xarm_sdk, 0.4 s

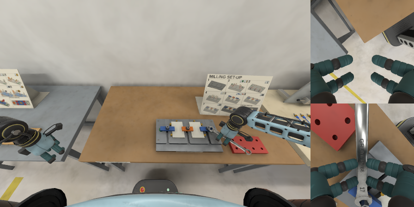R 368 -403 67, -6 -11 -99, -68 73 -4, 10, tips 19 -13 108, 19 13 108, -19 13 108, -19 -14 108. L 273 449 162, 0 1 -100, -58 -82 -1, 29, tips 19 23 109, 19 -23 109, -19 -23 109, -19 23 109. Base. Head 0 50. Camera 129 -1 669, 65 0 -76, 0 -100 0
right.set_servo_cartesian([367.7, -402.9, 67.0, -177.8, -6.6, -137.5])
right.set_gripper_position(77)
right.move_thumb(18.5, -13.4, 107.7)
right.move_index(18.6, 12.9, 108.2)
right.move_middle(-18.6, 13.4, 107.8)
right.move_ring(-18.6, -14.1, 107.7)
left.set_servo_cartesian([272.9, 449.1, 162.1, -179.6, 0.1, -35.2])
left.set_gripper_position(221)
left.move_thumb(18.6, 22.7, 108.6)
left.move_index(18.6, -22.6, 108.7)
left.move_middle(-18.6, -22.9, 108.9)
left.move_ring(-18.6, 23.5, 109.0)
base.move(0.0, 0.0, 0.0)
head.move(-0.1, 49.7)

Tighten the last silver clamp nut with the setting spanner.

right.set_servo_cartesian([374.0, -392.3, 67.2, -178.0, -6.6, -137.9])
right.set_gripper_position(0)
right.move_thumb(18.5, -1.4, 98.7)
right.move_index(18.6, -6.0, 90.2)
right.move_middle(-18.6, -5.4, 89.1)
right.move_ring(-18.6, 5.2, 90.6)
left.set_servo_cartesian([273.0, 449.3, 162.0, -179.7, 0.0, -35.2])
left.set_gripper_position(225)
left.move_thumb(18.6, 23.4, 108.5)
left.move_index(18.6, -23.3, 108.7)
left.move_middle(-18.6, -22.7, 109.0)
left.move_ring(-18.6, 23.9, 108.5)
